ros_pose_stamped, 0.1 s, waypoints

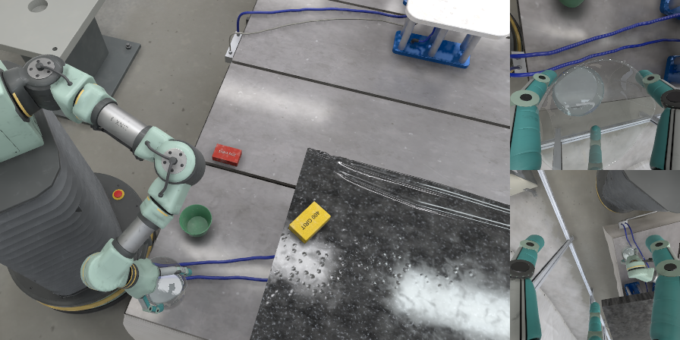R 414 -90 631, 0 0 -100, 0 100 0, 142, tips 0 -82 147, 71 41 147, -71 41 147. L 484 251 173, 7 40 -91, 18 90 40, 117, tips 0 69 147, 57 -33 150, -56 -31 147. Camera 830 310 1306, -41 24 -88, 48 88 2
right_pose: {position: {x: 0.4137, y: -0.0902, z: 0.6307}, orientation: {x: 0.000, y: -1.000, z: 0.000, w: 0.001}}
right_gripper: {position: 0.1421}
right_thumb: {thumb_x: 0.0000, thumb_y: -0.0818, thumb_z: 0.1467}
right_index: {index_x: 0.0707, index_y: 0.0408, index_z: 0.1467}
right_middle: {middle_x: -0.0707, middle_y: 0.0408, middle_z: 0.1467}
left_pose: {position: {x: 0.4839, y: 0.2510, z: 0.1728}, orientation: {x: 0.095, y: 0.974, z: 0.206, w: 0.017}}
left_gripper: {position: 0.1168}
left_thumb: {thumb_x: 0.0000, thumb_y: 0.0686, thumb_z: 0.1471}
left_index: {index_x: 0.0573, index_y: -0.0330, index_z: 0.1505}
left_middle: {middle_x: -0.0562, middle_y: -0.0314, middle_z: 0.1470}

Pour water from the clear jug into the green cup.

right_pose: {position: {x: 0.4135, y: -0.0894, z: 0.6307}, orientation: {x: 0.000, y: -1.000, z: 0.000, w: 0.001}}
left_pose: {position: {x: 0.3549, y: 0.2892, z: 0.1732}, orientation: {x: -0.007, y: 0.994, z: 0.056, w: -0.094}}
left_gripper: {position: 0.1015}
left_thumb: {thumb_x: -0.0020, thumb_y: 0.0365, thumb_z: 0.1481}
left_index: {index_x: 0.0388, index_y: -0.0177, index_z: 0.1524}
left_middle: {middle_x: -0.0149, middle_y: 0.0047, middle_z: 0.1374}
